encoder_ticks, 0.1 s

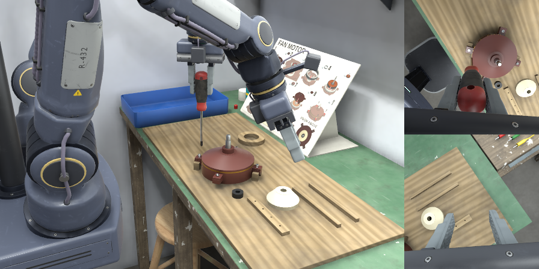R joints 8 9 10 113 130 -45 59, 465 -303 224, 38 -21 -90, -50 -87 0, 52. L joints -9 32 31 92 147 -76 104, 431 43 244, 0 0 -100, 81 -59 0, 33. Torso joints 513. Base. Camera 9 -875 568, 38 83 -41, 91 -42 0
2136,2151,2157,3329,3528,1538,2725,52,1946,2407,2398,3098,3725,1183,3235,33,513,0,0,2048

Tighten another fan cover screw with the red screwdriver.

2135,2152,2157,3329,3526,1538,2726,52,1939,2388,2360,3110,3745,1196,3476,1,513,0,0,2048
